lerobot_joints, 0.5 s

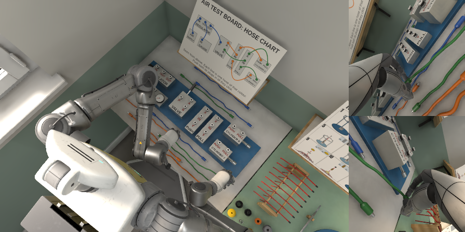R joints 19 69 -97 134 -28 -98 93, 326 -373 784, 8 -50 -86, 99 -4 11, 0, tips 19 44 122, 19 67 123, 7 49 67, -11 47 60. L joints 79 4 -128 126 32 -105 136, 360 -7 781, 14 36 -92, -97 24 -5, 0, tips 18 -43 122, 18 -66 123, 7 -49 67, -11 -47 60. Torso joints 756. Base. Camera 182 -265 2036, 22 23 -95, 56 -83 -7
{"right_j1.pos": 18.6, "right_j2.pos": 69.4, "right_j3.pos": -97.1, "right_j4.pos": 134.2, "right_j5.pos": -28.1, "right_j6.pos": -97.6, "right_j7.pos": 93.2, "right_grip.pos": 0, "right_thumb_x.pos": 18.6, "right_thumb_y.pos": 43.8, "right_thumb_z.pos": 122.0, "right_index_x.pos": 19.2, "right_index_y.pos": 66.7, "right_index_z.pos": 123.2, "right_middle_x.pos": 6.9, "right_middle_y.pos": 48.8, "right_middle_z.pos": 67.4, "right_ring_x.pos": -10.8, "right_ring_y.pos": 46.8, "right_ring_z.pos": 60.4, "left_j1.pos": 78.8, "left_j2.pos": 4.3, "left_j3.pos": -128.3, "left_j4.pos": 125.7, "left_j5.pos": 32.2, "left_j6.pos": -105.5, "left_j7.pos": 135.8, "left_grip.pos": 0, "left_thumb_x.pos": 18.5, "left_thumb_y.pos": -43.3, "left_thumb_z.pos": 121.9, "left_index_x.pos": 18.4, "left_index_y.pos": -66.4, "left_index_z.pos": 123.0, "left_middle_x.pos": 6.9, "left_middle_y.pos": -48.7, "left_middle_z.pos": 67.4, "left_ring_x.pos": -10.9, "left_ring_y.pos": -47.1, "left_ring_z.pos": 60.0, "t1.pos": 755.7, "forward.pos": 0.0, "left.pos": 0.0, "turn_left.pos": 0.0}

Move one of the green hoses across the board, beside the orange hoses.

{"right_j1.pos": 16.0, "right_j2.pos": 69.9, "right_j3.pos": -96.6, "right_j4.pos": 130.4, "right_j5.pos": -21.8, "right_j6.pos": -93.9, "right_j7.pos": 97.3, "right_grip.pos": 0, "right_thumb_x.pos": 19.5, "right_thumb_y.pos": 56.5, "right_thumb_z.pos": 115.9, "right_index_x.pos": 20.9, "right_index_y.pos": 54.5, "right_index_z.pos": 117.9, "right_middle_x.pos": 6.9, "right_middle_y.pos": 48.0, "right_middle_z.pos": 68.0, "right_ring_x.pos": -10.8, "right_ring_y.pos": 46.9, "right_ring_z.pos": 60.4, "left_j1.pos": 72.9, "left_j2.pos": 4.5, "left_j3.pos": -129.2, "left_j4.pos": 120.3, "left_j5.pos": 24.6, "left_j6.pos": -99.3, "left_j7.pos": 132.2, "left_grip.pos": 0, "left_thumb_x.pos": 20.5, "left_thumb_y.pos": -56.3, "left_thumb_z.pos": 116.8, "left_index_x.pos": 20.4, "left_index_y.pos": -53.5, "left_index_z.pos": 118.0, "left_middle_x.pos": 6.9, "left_middle_y.pos": -47.9, "left_middle_z.pos": 68.1, "left_ring_x.pos": -10.9, "left_ring_y.pos": -47.1, "left_ring_z.pos": 60.0, "t1.pos": 755.9, "forward.pos": 0.0, "left.pos": -0.1, "turn_left.pos": 0.0}
